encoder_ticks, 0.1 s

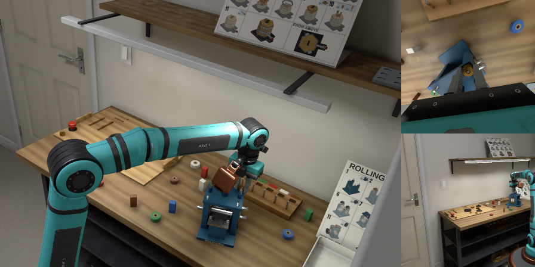R joints 22 6 90 0 83 153, 676 -249 162, 0 0 -100, 10 -100 0, 24. Base. Camera -253 -735 1014, 68 51 -53, 64 -77 9
2298,2120,3074,2047,2997,3784,24,0,0,2048

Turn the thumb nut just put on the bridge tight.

2298,2120,3073,2048,2998,3789,34,0,0,2048
